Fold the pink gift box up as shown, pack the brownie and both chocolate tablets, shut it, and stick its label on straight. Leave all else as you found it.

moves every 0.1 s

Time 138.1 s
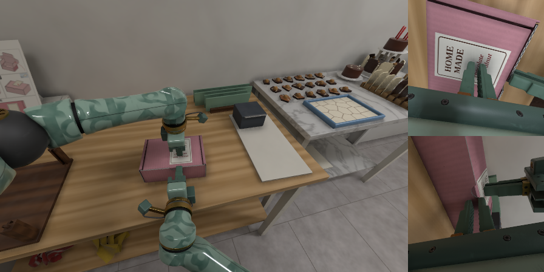C544 R479612326490521597498402521010e547618239 L479611341499600508511508401007e422545293 E492544

L502505480
L502505481
L501505487
hold
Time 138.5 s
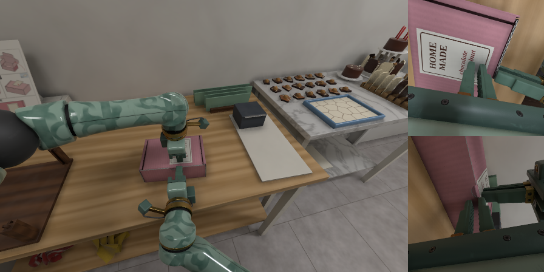C544 R479612326490521597498402521010e547618239 L480611335499600508511508401007e420544292 E492544

L500505496
hold
R500498499500500500540 L500501496499500500540
R505486491 L497483495499500500540
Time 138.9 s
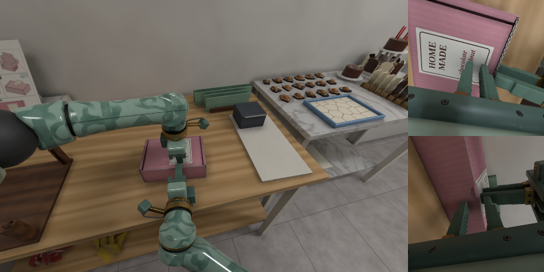C544 R479612326490521597498402521027e547618239 L480611334499600507511507401012e420544292 E492544

R511472483 L493463495500500500540
R523466487 L482457491500500500527
R532470494 L472459487500500500500
R536475502 L465466486
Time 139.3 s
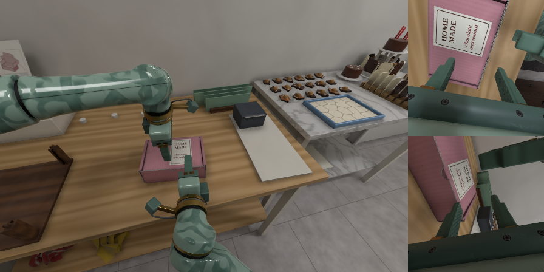C544 R490598321490521597498402521050e551618235 L471592331500600507511507401070e411533289 E492544

R535477504e519501504 L464471488
R529481503 L469476488
R523485501 L476480490
R513492500 L486489494
